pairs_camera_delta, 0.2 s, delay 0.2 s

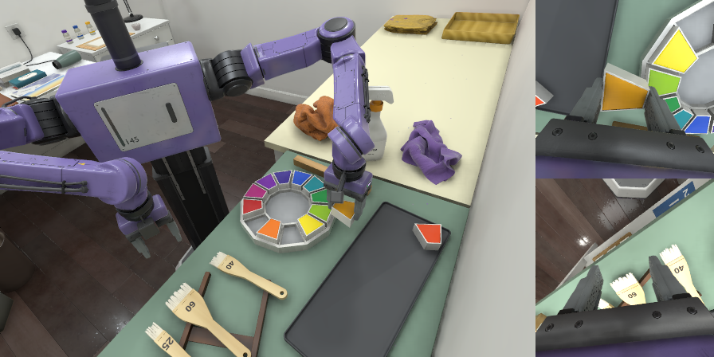R -252 152 687, 12 71 69, 85 -43 29, 67. L 192 73 722, 13 71 69, -80 -34 50, 58. Base. Camera 1534, -12 -72 -69

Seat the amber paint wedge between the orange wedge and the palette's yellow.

R: position x=+0 y=+0 z=+0 grip=+1 | L: position x=-98 y=+20 z=+7 rotation rx=+3.7 ry=+23.1 rz=+22.9 grip=-6 | base forward=+0 left=+0 turn_left=+0.0
